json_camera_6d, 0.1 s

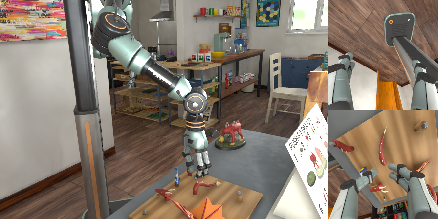R 98 197 845, 3 96 29, 51 24 -83, 23, tips 0 -21 145, 12 20 147, -12 20 147. L -204 -148 1603, -19 96 22, 7 24 -97, 126, tips 0 75 145, 12 -74 147, -12 -74 147. Base. Camera 1323, -3 -96 -29
{"right": {"position": [0.098, 0.197, 0.845], "rotation": [0.861, -0.173, 0.478, 0.508, 0.240, -0.827], "gripper": 0.023, "thumb": [0.000, -0.021, 0.145], "index": [0.012, 0.020, 0.147], "middle": [-0.012, 0.020, 0.147]}, "left": {"position": [-0.204, -0.148, 1.603], "rotation": [0.979, 0.169, 0.117, 0.074, 0.242, -0.967], "gripper": 0.126, "thumb": [0.000, 0.075, 0.145], "index": [0.012, -0.074, 0.147], "middle": [-0.012, -0.074, 0.147]}, "base": [0.000, 0.000, 0.000]}

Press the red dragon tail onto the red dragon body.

{"right": {"position": [0.099, 0.204, 0.847], "rotation": [0.865, -0.171, 0.472, 0.501, 0.237, -0.832], "gripper": 0.024, "thumb": [0.000, -0.021, 0.145], "index": [0.012, 0.020, 0.147], "middle": [-0.012, 0.019, 0.146]}, "left": {"position": [-0.204, -0.148, 1.603], "rotation": [0.979, 0.170, 0.117, 0.074, 0.241, -0.968], "gripper": 0.126, "thumb": [0.000, 0.075, 0.145], "index": [0.012, -0.074, 0.147], "middle": [-0.012, -0.074, 0.147]}, "base": [0.000, 0.000, 0.000]}
